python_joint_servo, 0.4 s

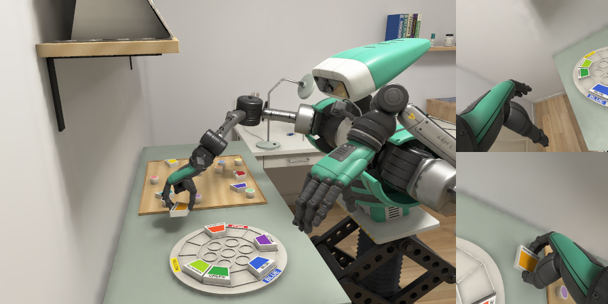R joints 111 25 -99 92 62 -82 88, 602 -44 82, 0 0 -100, 95 -30 0, 40, tips 15 19 124, 24 74 125, 7 74 125, -10 42 56, -22 42 51. L joints 123 106 -65 135 92 -100 43, 336 386 256, 0 0 -100, -96 -29 0, 96, tips 15 12 123, 21 -106 124, 4 -106 125, -13 -107 122, -28 -104 102. Torso joints 185. Base. Camera 585 939 570, -12 -94 -32, -99 14 -2
right.servo_j([1.945, 0.428, -1.726, 1.610, 1.078, -1.437, 1.544])
right.gripper.move(0.040)
right.move_thumb(0.015, 0.019, 0.124)
right.move_index(0.024, 0.074, 0.125)
right.move_middle(0.007, 0.074, 0.125)
right.move_ring(-0.010, 0.042, 0.056)
right.move_little(-0.022, 0.042, 0.051)
left.servo_j([2.148, 1.852, -1.137, 2.355, 1.603, -1.745, 0.743])
left.gripper.move(0.096)
left.move_thumb(0.015, 0.012, 0.123)
left.move_index(0.021, -0.106, 0.124)
left.move_middle(0.004, -0.106, 0.125)
left.move_ring(-0.013, -0.107, 0.122)
left.move_little(-0.028, -0.104, 0.102)
torso.move(0.185)
base.move(0.000, 0.000, 0.000)

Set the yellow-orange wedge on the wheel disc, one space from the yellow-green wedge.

right.servo_j([1.909, 0.126, -1.710, 1.419, 1.076, -1.510, 1.668])
right.gripper.move(0.025)
right.move_thumb(0.017, 0.047, 0.116)
right.move_index(0.022, 0.059, 0.122)
right.move_middle(0.006, 0.059, 0.120)
right.move_ring(-0.011, 0.042, 0.056)
right.move_little(-0.021, 0.041, 0.052)
left.servo_j([2.150, 1.851, -1.135, 2.355, 1.605, -1.747, 0.744])
